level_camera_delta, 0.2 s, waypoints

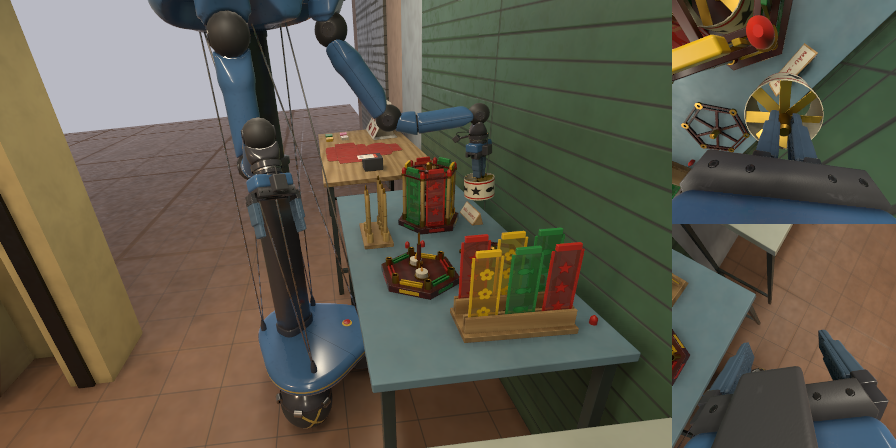R -154 350 746, 17 85 -49, -75 -22 -63, 94. L 506 478 1377, 7 100 -1, 80 -6 59, 17. Base. Camera 1447, -4 42 91, 100 9 0

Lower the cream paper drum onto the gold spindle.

R499500500 L479491452500500500495 B500500500
